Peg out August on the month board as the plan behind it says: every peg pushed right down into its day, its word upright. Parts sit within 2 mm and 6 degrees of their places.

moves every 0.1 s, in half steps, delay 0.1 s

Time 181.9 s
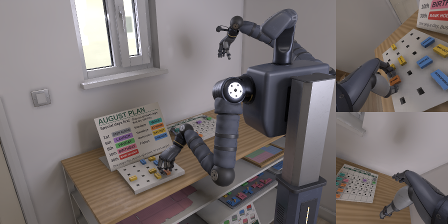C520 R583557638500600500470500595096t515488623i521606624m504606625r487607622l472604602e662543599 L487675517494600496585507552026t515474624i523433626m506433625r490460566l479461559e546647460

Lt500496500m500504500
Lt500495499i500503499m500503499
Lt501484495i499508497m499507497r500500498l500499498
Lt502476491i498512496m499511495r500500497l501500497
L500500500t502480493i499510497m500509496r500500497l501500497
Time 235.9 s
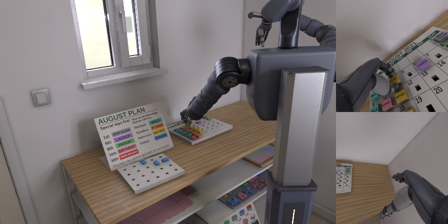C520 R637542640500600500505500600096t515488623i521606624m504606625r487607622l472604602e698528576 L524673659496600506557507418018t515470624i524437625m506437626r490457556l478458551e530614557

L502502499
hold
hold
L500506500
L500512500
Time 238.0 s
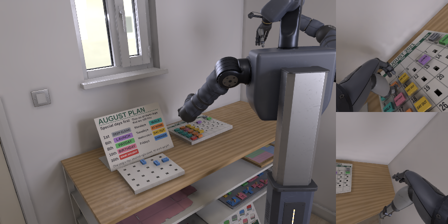C520 R637542640500600500505500600096t515488623i521606624m504606625r487607622l472604602e698529576 L520664653497600507539507408030t515476624i524431626m506431625r490460564l478460557e517613548

L459496412500558497500l501500501
L463496407502558499500r500500501l501500501
L469498402500554500500
L472498400499546498500l500501501
L477500396499540498500
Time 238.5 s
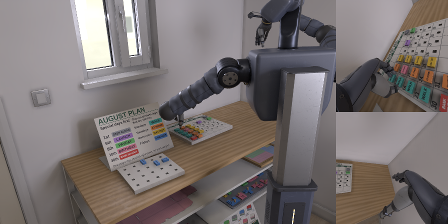C520 R637542640500600500505500600096t515488623i521606624m504606625r487607622l472604602e698529576 L509663628500600507483507402030t515476624i524431626m506431625r490460566l479460559e489594523

L480500396499536498500
L482502400499532498500
L483500407499526498500
L485500420499520498500
L487500431499516498500
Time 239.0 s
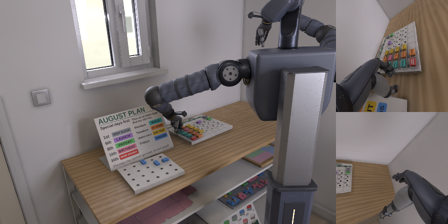C520 R637542640500600500505500600096t515488623i521606624m504606625r487607622l472604602e698529576 L505663601503600506455507411030t515476624i524431626m506431625r490460566l478461560e479572511

L490502442499514498500
L492502451500512500500
L492500448500510500500
L486500430500514500500e513530416
L475500410500518500500e530556383
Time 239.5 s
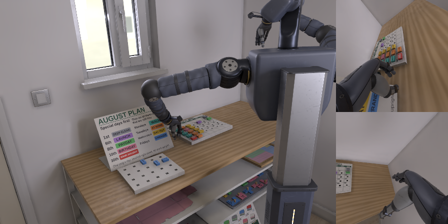C520 R637542640500600500505500600096t515488623i521606624m504606625r487607622l472604602e698528576 L502663586504600506445507417030t515476624i524431626m506431625r490460566l478461560e480571498

L467498399500520500500e545566379
L462500400498520501500e554566394
L456502405497520500500e555562418
L451504411497522500500e553558441
L443508418499524498500e542550467
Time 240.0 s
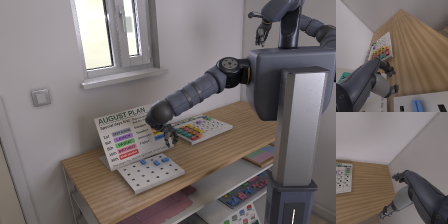C520 R637542640500600500505500600096t515488623i521606624m504606625r487607622l472604602e698529576 L492663559505600506430507429030t515476624i524431626m506431625r490460566l478461560e494588472

L437512423499526498500e528540491
L437516435497524500500e512528509
L440520450498522501500
L455522469498516501500
L472520484497512500500
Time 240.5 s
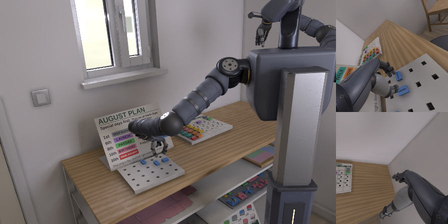C520 R637542640500600500505500600096t515488623i521606624m504606625r487607622l472604602e698529576 L477666542506600505418507443030t515476624i524431626m506431625r490460566l478461560e497594471

L487516493
L496510498
hold
hold
hold
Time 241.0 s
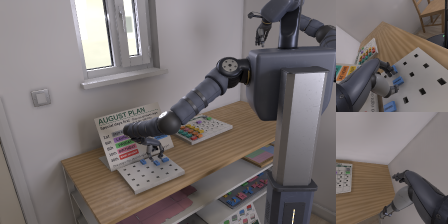C520 R637542640500600500505500600096t515488623i521606624m504606625r487607622l472604602e698528576 L473670540506600503415507448030t515476624i524431626m506431625r490460566l478461560e496595475

hold
L501512502
L503522500
L502524499
L502520499t500496500i500505500m500504500
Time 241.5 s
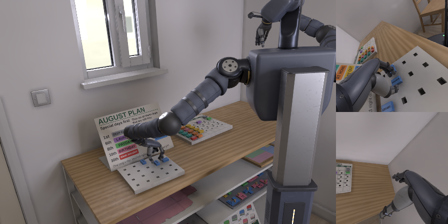C520 R637542640500600500505500600096t515488623i521606624m504606625r487607622l472604602e698528576 L474673540506600503415507448030t515476624i524431626m506431625r490460566l478461560e496596476

L500514500t500495500i500506500
L501508502i500506500m500504500
L500504500i500501500
Lt501491498i499505499m500504499r500500499l501500499
Lt502480494i498510497m499508497r500500497l501500498
Lt503473490i498514495m499512495l501500497
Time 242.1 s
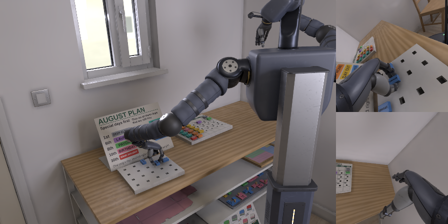C520 R637542640500600500505500600096t515488623i521606624m504606625r487607622l472604602e698528576 L474676540506600503415507448018t515470624i524437626m506436625r490460565l479461559e496598477

L500498500t503478492i498512496m499510496r500500497
L500492500t502479493i499513496m500510496r500500497l501500497
L500486500t502482494i499512497m500509497r500500497
L502478499t502483495i499510497m500508497r500500497l500500498
L502470503t502486495i498508497m499507497r500499497l500500498
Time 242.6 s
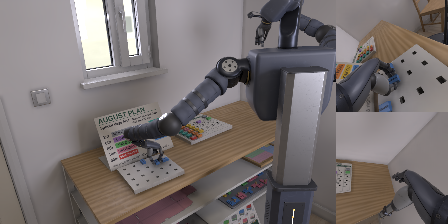C520 R637542640500600500505500600096t515488623i521606624m504606625r487607622l472604602e698529576 L474674540506600503415507448017t515469624i524438626m506437625r490460560l479461555e496596476

L509464511500494500500t501488497i498507498m499505498l500499498
L520462522502490499500t501490497i499506498r500499498
L535468538500482500500r500499498l500499499
L548474559500474500500m500504499l500499499e509498485
L561484571500468500500t501488497r499499499e510504490
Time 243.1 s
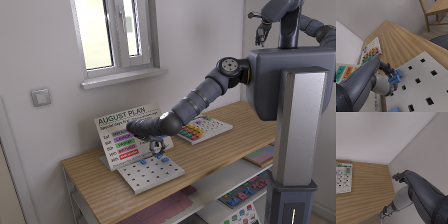C520 R637542640500600500505500600096t515488623i521606624m504606625r487607622l472604602e698528576 L478666545506600504419507441018t515470624i524438625m506437625r490459557l479460552e497595472

L567492579500466500500t502487496i499507498m500505498r499499499l500499499e510514497
L571496584503464500500r500499499l500499499e508518504
L571498584503464500500t502488497r500499499
L570500582502464499500
L567500579500464500500
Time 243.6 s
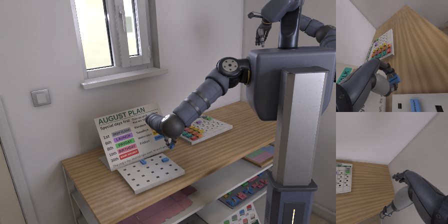C520 R637542640500600500505500600096t515488623i521606624m504606625r487607622l472604602e698528576 L497663568504600505444507417017t515470624i524438625m506437625r490457556l478458551e498598474

L565500576501466502500t501487496
L564500575503468500500e512540539
L565500576502466499500e530562545
L567500579500464500500e548576554
L570498582501464502500e563586565
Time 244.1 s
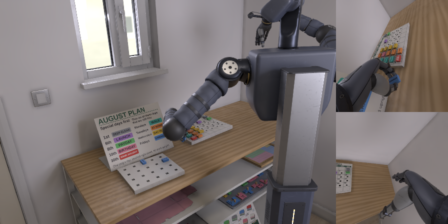C520 R637542640500600500505500600096t515488623i521606624m504606625r487607622l472604602e698528576 L515664589502600506473507404017t514470624i524438625m506437625r490457556l478458551e504611486

L571498584501464502500e580586572
L571500584500462500500
L571500584500462500500
L570500582501464502500
L570498582501464502500
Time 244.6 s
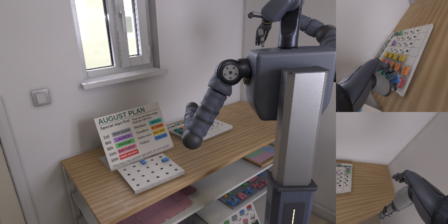C520 R637542640500600500505500600096t515488623i521606624m504606625r487607622l472604602e698528576 L534664612500600507508506401017t514470624i524438625m506437625r490457556l478458551e528631508

L571500584501462502500
L571500584500462500500e587512595
L573504583498464501500e554494598
L569506581500464503500e532478599
L561508574501468502500e524472593
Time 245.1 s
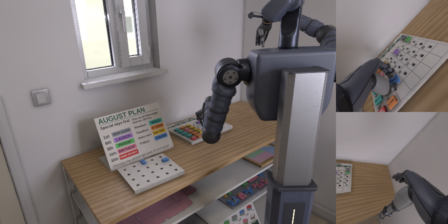C520 R637542640500600500505500600096t515488623i521606624m504606625r487607622l472604602e698528576 L554664635498600506541506409017t514470624i524438625m506437625r490457556l478458551e547632535

L552510563500472500500e523470581
L537512544500480500500e514474560
L524512527502488499500e504478538
L510512510e495488519
L501508502500498500500e491494507
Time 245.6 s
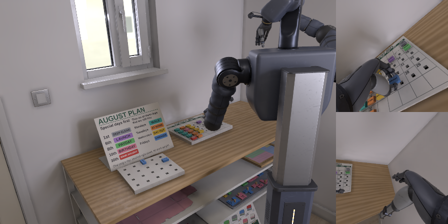C520 R637542640500600500505500600096t515488623i521606624m504606625r487607622l472604602e698528576 L564667648496600506558507419017t514470624i524438625m506437625r490457556l478458551e550626549

Le492498503
L500502500
hold
hold
L502508499500498500500
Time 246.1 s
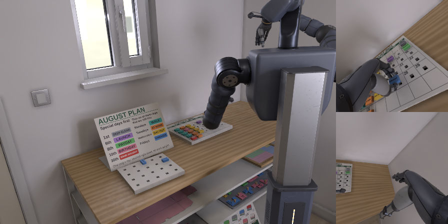C520 R637542640500600500505500600096t515488623i521606624m504606625r487607622l472604602e698528576 L564668648496600505558507419017t514470624i524438625m506437625r490457556l478458551e549625550

L502516499500496500500e495496504
L500516500e489494506
L498514501e488496504
L499514498e494498502
L499512498
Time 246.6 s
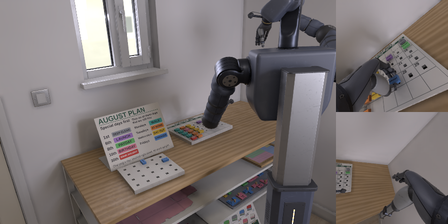C520 R637542640500600500505500600096t515488623i521606624m504606625r487607622l472604602e698529576 L564672648496600505560507420017t514470624i524438625m506437625r490457556l478458551e548625551

L500508500
hold
hold
hold
L500504500
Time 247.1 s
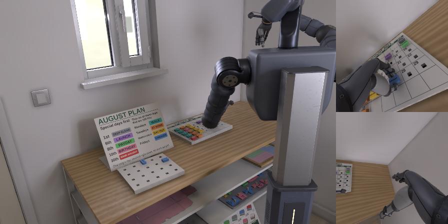C520 R637542640500600500505500600096t515488623i521606624m504606625r487607622l472604602e698528576 L564673648496600505560507420017t514470624i524438625m506437625r490457556l478458551e548624551

L500510500
L500512500
L500510500
L500508500
Lt501490497i499506498m500504498
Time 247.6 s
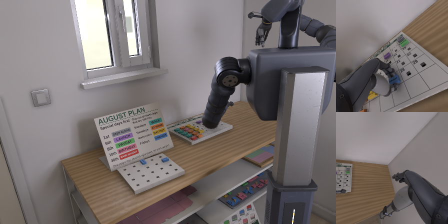C520 R637542640500600500505500600096t515488623i521606624m504606625r487607622l472604602e698528576 L564676648496600505560507420017t514470624i524438625m506437625r490457556l478458551e548625551

Lt501497499i500502499m500501499
L500502500t500501500i500499500m500499500
L500494500t500502500i500498500m500498500
L500486497t500503500i500496500m500497500
L499474498t500504500i500496500m500496500
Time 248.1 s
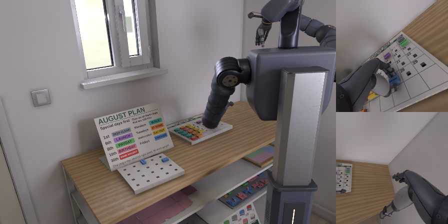C520 R637542640500600500505500600096t515488623i521606624m504606625r487607622l472604602e698528576 L564675648496600505560507420022t514472624i524436625m506435625r490457556l478458551e548625551

L499466498500498500500t500503500i500495500r500501502l500501501
L491462492500494500500r500503503
L480464480500492500500t501501500r500501505l501502505
L463472463500486500500r500501504l501501504
L449478448500480500500m500499500
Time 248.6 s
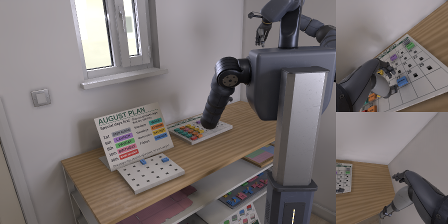C520 R637542640500600500505500600096t515488623i521606624m504606625r487607622l472604602e698528576 L561666645496600505563507423029t515475624i524430625m506431625r490459560l478460554e546625549

L437486435500474500500r500499504l501501503e461514454
L429492426500472500500m500499501r500499504
L427498423498470501500l500501502
L428500422498470501500r500500502l500500502
L430500420500470500500r500501501
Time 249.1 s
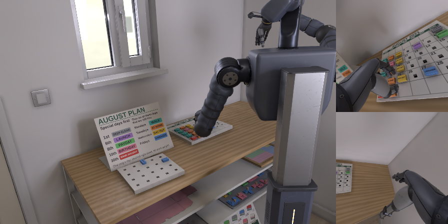C520 R637542640500600500505500600096t515488623i521606624m504606625r487607622l472604602e698528576 L541663624494600504582507444030t515476624i524430625m506430626r490459565l479462558e535630533

L430500420500470500500
L430500420498468501500e469502441
L430500418498468501500
L430502420498470501500
L430502420498470501500
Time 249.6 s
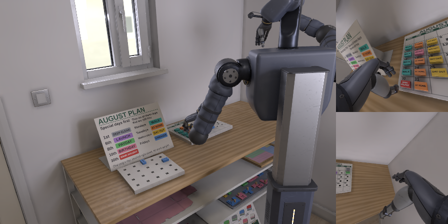C520 R637542640500600500505500600096t515488623i521606624m504606625r487607622l472604602e698528576 L522663602494600503595507469030t515476624i524430625m506430626r490460566l479461559e527630515

L430500420498470501500
L428500422500470500500
L427500423500470500500e480488445
L428500424498470501500e481486446
L426500426498470501500e487486451
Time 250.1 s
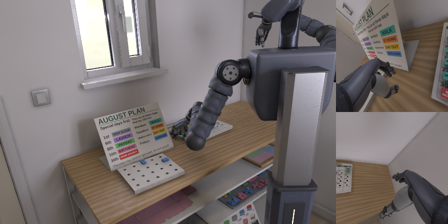C520 R637542640500600500505500600096t515488623i521606624m504606625r487607622l472604602e698528576 L503663580493600501600507497030t515476624i524430625m506430626r490460566l479461559e522628499

L425500427500470500500e491488453
L420500428500470500500e492488458
L420500431498470501500e493488465
L418500432498470501500e493488472
L417502436498470501500e493488478
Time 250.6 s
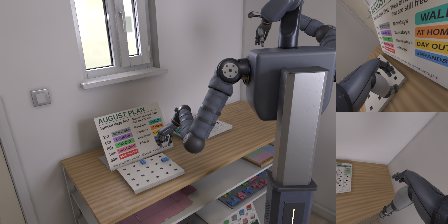C520 R637542640500600500505500600096t515488623i521606624m504606625r487607622l472604602e698528576 L484663563493600499597507522030t515476624i524430625m506430626r490460566l479461559e521625489

L413506438498470501500e490490485
L414510443500470500500e489490493
L422514449500474500500e489492499
L432518459498478501500
L449520471498484501500
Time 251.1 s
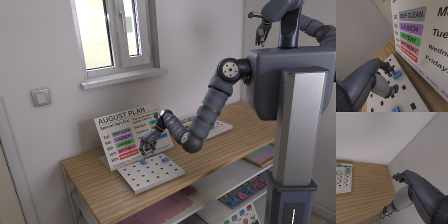C520 R637542640500600500505500600096t515488623i521606624m504606625r487607622l472604602e698528576 L460667546494600497587507548030t515476624i524430625m506430626r490460566l479461559e518622486

L468518485501490502500
L487514493
L496510498
L500504500498500501500
hold
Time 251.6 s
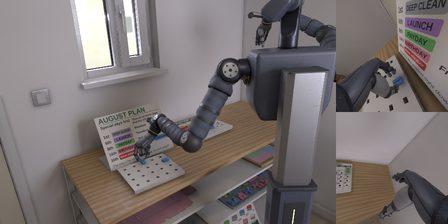C520 R637542640500600500505500600096t515488623i521606624m504606625r487607622l472604602e698528576 L455670544494600497585507552030t515476624i524430625m506430626r490460566l479461559e518622487

hold
hold
L500512500
L500522500
L500524500
L500520500t500497501i500504500m500505500
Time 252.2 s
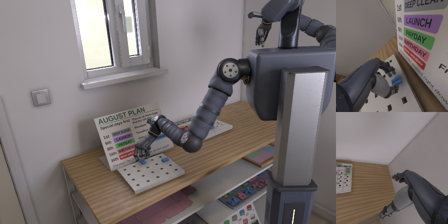C520 R637542640500600500505500600096t515488623i521606624m504606625r487607622l472604602e698528576 L455672544494600496585507552030t515476624i524430625m506430626r490460566l479461559e518623488

L500514500i500505500m500506500
L500508500t500496500i500505500m500506500
L502504499i500502500m500501500
Lt501490498i499504499m500504498r500500499l500500499
Lt501481494i498508497m500509496r500500497l500499498
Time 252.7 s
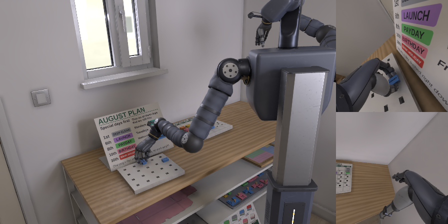C520 R637542640500600500505500600096t515488623i521606624m504606625r487607622l472604602e698528576 L455676544494600496585507552021t515472624i524436625m506436626r490460566l479461559e519624488

Lt502474490i498513496m499513494l501500497
Lt502477491i499512496m499512495r500500497l501499497
L500492500t502478492r500500497
L500484500r500500497l500500498
L499476498t502480493i498511497m500511496r500500497l500500498
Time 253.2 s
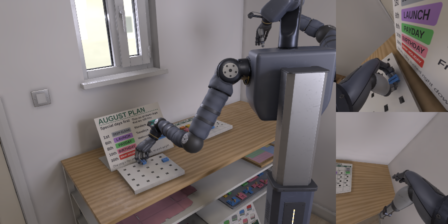C520 R637542640500600500505500600096t515488623i521606624m504606625r487607622l472604602e698528576 L455675544494600496585507552016t515468624i524437625m506437625r490460562l479460556e519624488

L500470500t502481494i498509497m500510496l500500498e491492495
L512464509500502500500t501483494m500509496r500499497l500499498e491492495
L525464516500508500500t501484495i499508498m500508497l500499498
L545468528500514500500t501485495i499507498
L564476539500520500500t501486496r499499499l500499499
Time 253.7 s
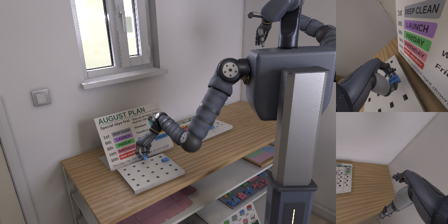C520 R637542640500600500505500600096t515488623i521606624m504606625r487607622l472604602e698528576 L459666547493600497587507549017t515469624i524437625m507437625r490459557l479459552e518622486

L576484552500526500500
L584492559499528498500m499507497r500499499e507508509
L588496563499530498500e505508516
L587498566502530499500t501486496i499506498r500498499e506510521
L586502567502530499500
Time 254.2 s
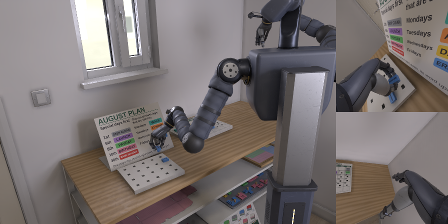C520 R637542640500600500505500600096t515488623i521606624m504606625r487607622l472604602e698528576 L481663562493600498596508525017t515469624i523437625m506437625r490458556l478458551e520625490

L584500569500530500500
L583500570499532498500
L581500571500532497500
L578500574502530499500t501485495i500507498e508510549
L578500576502530499500e508508555
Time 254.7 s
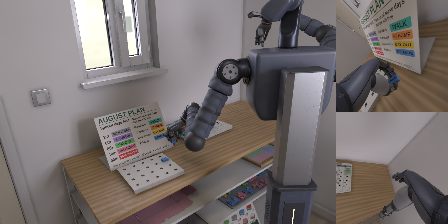C520 R637542640500600500505500600096t515488623i521606624m504606625r487607622l472604602e698528576 L503663581493600500600507497017t515469624i523437625m506437625r490457556l478458551e523628502

L575500579500532500500
L573500580500532500500t501484495m500508497
L571500581502530499500
L571500581502530499500
L568498584502532499500
